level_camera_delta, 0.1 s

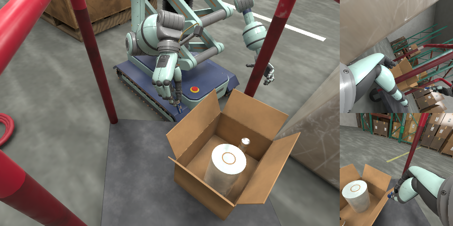R 25 430 430, 31 92 -24, -50 -6 -87, 3, tips 15 34 124, 16 60 125, 7 44 65, -10 42 58. L 427 597 794, -80 -17 -57, -57 -3 82, 96, tips 15 12 123, 21 -106 124, 4 -106 125, -13 -107 122. Camera 935, 1 75 66, 100 -1 0

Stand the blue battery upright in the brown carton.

R557507491501503496497t500502500i500498499m500500503r500499503 L500500500
